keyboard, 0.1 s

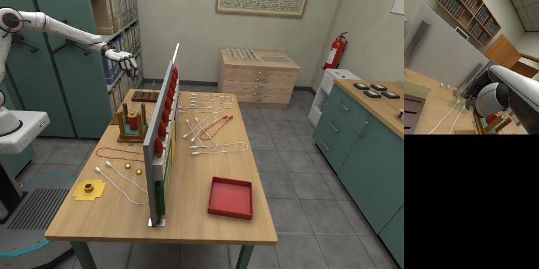R -381 543 1354, 40 90 -18, 85 -44 -31, 0, tips 21 55 176, 34 74 178, 9 77 178, -15 61 79, -31 60 72. Base. Camera 753, 3 57 82, 100 -6 0

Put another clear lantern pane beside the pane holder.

> a4 f11 w20 k1 q3 l2
